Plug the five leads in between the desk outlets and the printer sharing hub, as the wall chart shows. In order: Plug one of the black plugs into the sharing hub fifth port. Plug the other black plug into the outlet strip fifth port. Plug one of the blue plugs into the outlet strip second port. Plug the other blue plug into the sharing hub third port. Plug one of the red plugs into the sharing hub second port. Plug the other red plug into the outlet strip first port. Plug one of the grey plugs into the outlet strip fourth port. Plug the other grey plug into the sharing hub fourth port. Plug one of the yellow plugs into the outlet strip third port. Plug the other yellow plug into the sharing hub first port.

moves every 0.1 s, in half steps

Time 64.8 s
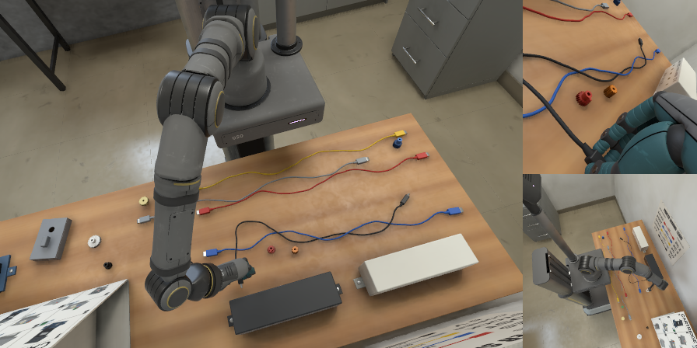C560 R473677282501600500594499535007t513527605i517547605m503545605e468581327

R502518488
hold
hold
hold
R502500492500498500500
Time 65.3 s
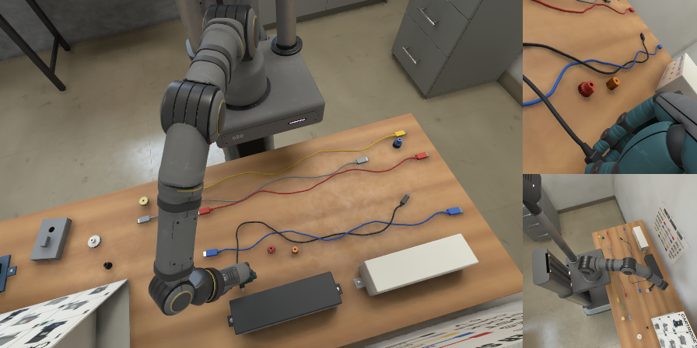C560 R474679280501600500594499535007t513527605i517547605m503545605e468584326

R503500484500494500500
R503500482
R503500482
R502500488
R502498490
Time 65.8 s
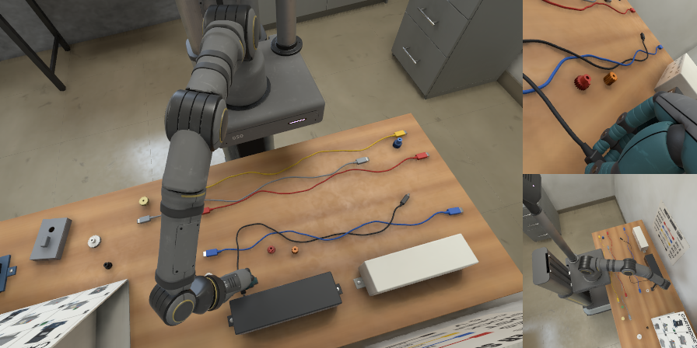C560 R474680277501600500593499537007t513527605i517547605m503545605e468588326

R499498494
R497498495
R497498495t499520493m501492497
R497498495
R499500496
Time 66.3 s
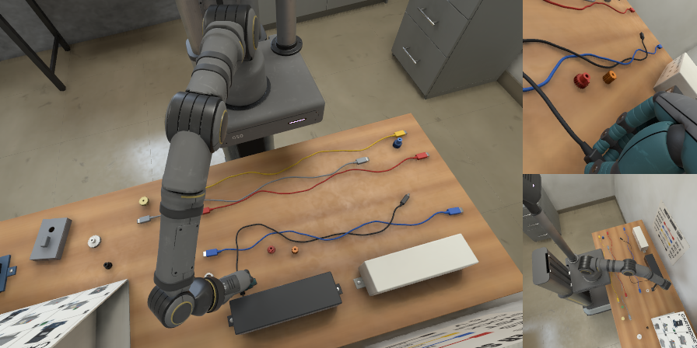C560 R474679276501600500593499537007t513527605i518547605m504546606e468589326

R501502494
R503502494
hold
hold
hold
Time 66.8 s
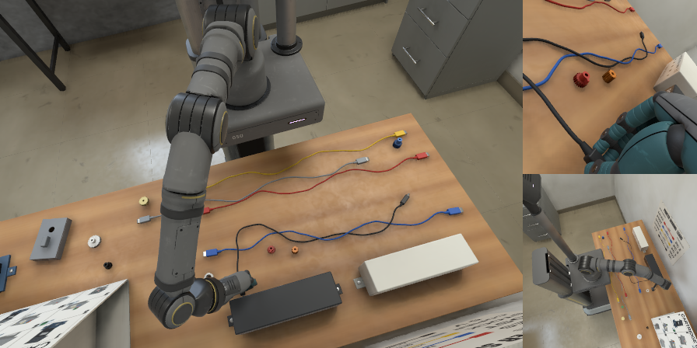C560 R474680276501600500593499537006t514527605i518547605m504545606e468590326

Rt500529487i499483493m500488494
Rt502536480i498478488m500485491
R499500496t502536480i499477488
R499500494
R500500490
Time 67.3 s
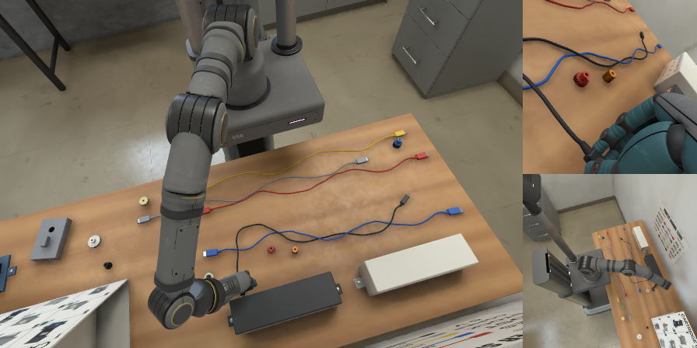C560 R474680276501600500593499537005t514528605i518547605m503545606e468590326

R498500487
R499500484
R501500484
R503500482
R504500480m501483490
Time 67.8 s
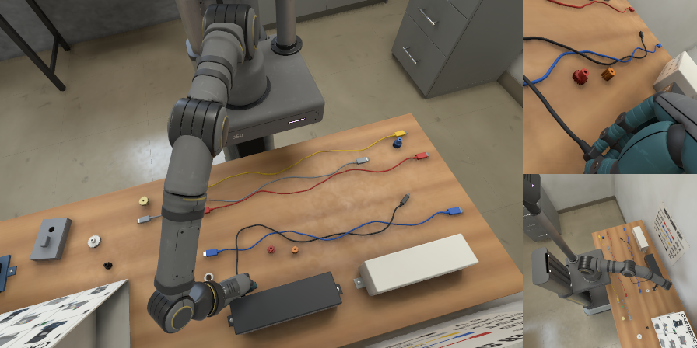C560 R474680274501600501593499537005t515529604i518547605m503546606e467593326

R504500480
R505500485
Rt499534481i497476487
R505500487
Rt502535480m500485492
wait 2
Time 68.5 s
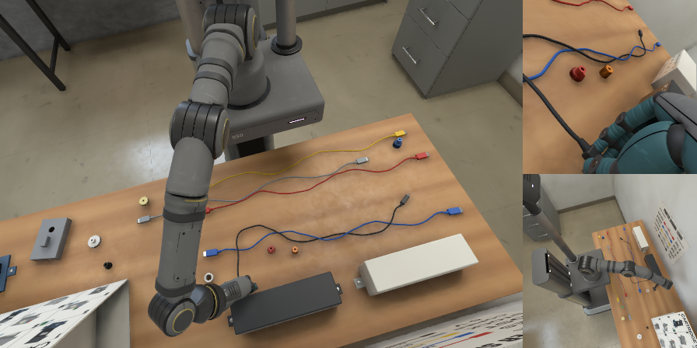C560 R475680273500600501593499537005t517529604i519548606m506546606e467595325

R504500489
hold
R504500491498502500500t500533482i497478488
R503500494498506500500t499527488i498482492m498488494
R502500498498512500500t498523490i498485493m498489494
R499500504498516500500t497520492i499487494m499490495
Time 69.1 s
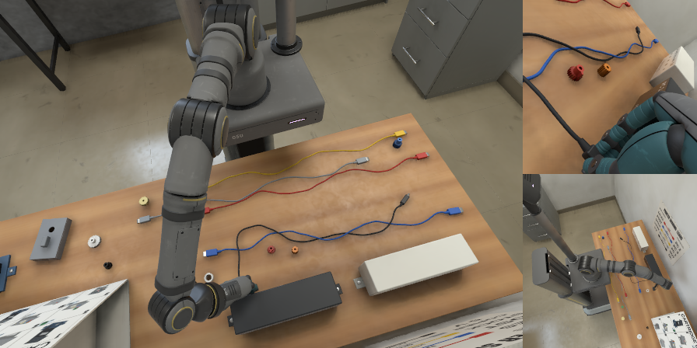C560 R475680273501600500594499534006t517529605i517548605m504546606e467593325

R498498510498516500500t497518493i501488495m500491496
R496500509500512500500t498517494i500490496m500492496
Rt499516495i500491497
R497500506t500516495i499492497
Rt501515495i499493498m501493497
hold
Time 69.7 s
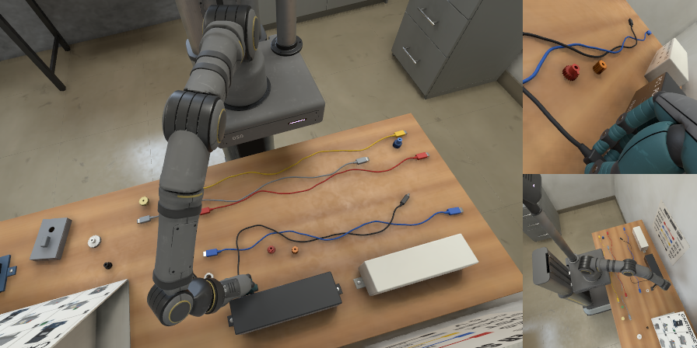C560 R475680274501600500596499528007t513527605i518547606m503546607e467588326

Rt501511497i500495498m500495498
R500500502t500504499i500498499m500498499
R500500498t500499500i500500499m500500499
Rt500499500i500501500m500501500
R498498498
R498486500i500501500
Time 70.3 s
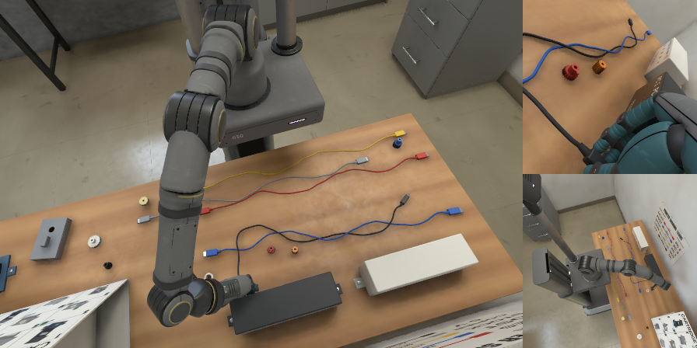C560 R475680274501600500596499527011t513525605i518549606m503548607e467589326

R497470504t500498500i500502500m500502500e512472502
R497444514t500493500i500508500m500512499e513440509
R495424526t500499500i500502500m500505499
R494418531t500496499i500506500m500506499
R492430531t500495499i500507500m501506499
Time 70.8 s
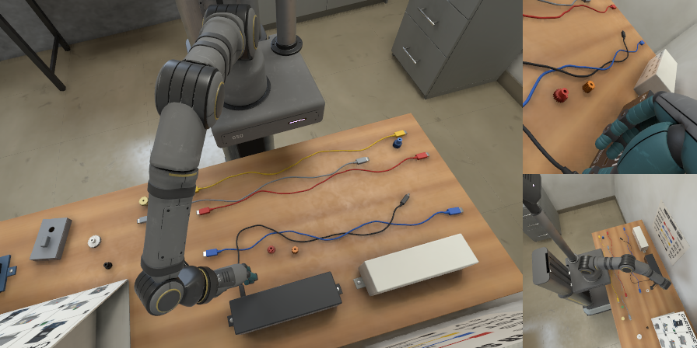C560 R474666278501600499596500527022t513521605i518555606m503556606e469576328

R494454521t499495500
hold
Rt500499500
hold
hold
B500501500
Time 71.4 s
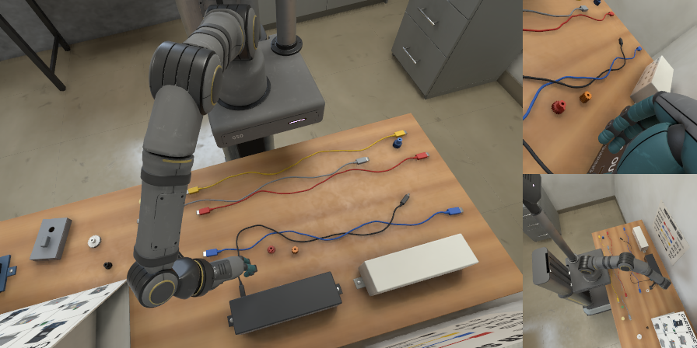C560 R473662280501600500596499527031t513517605i518561606m504561605e469570330

B502509500
B506523500
B510537499
R508500500500500502500 B513548499
B514553499
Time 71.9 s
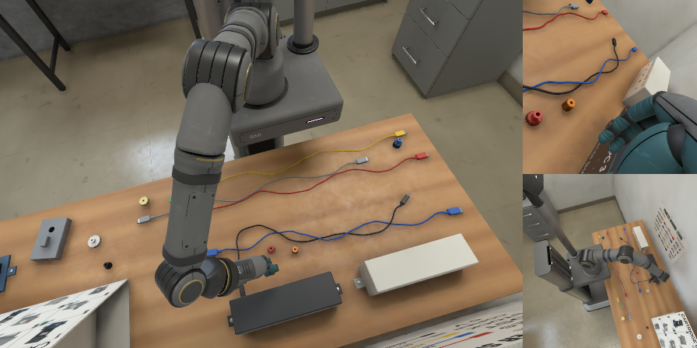C560 R487662280501600500596499527031t513517605i518561606m504561605e483570330

B513551499
B511543499
B508530499
B504514499
hold
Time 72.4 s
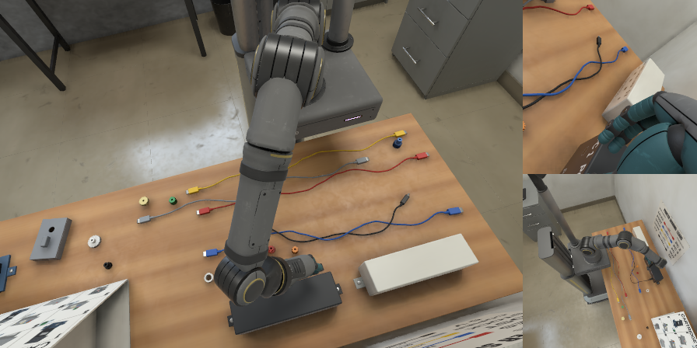C560 R507662280500600500596500527031t513517605i518561606m504561605e503570330

hold
hold
hold
hold
hold
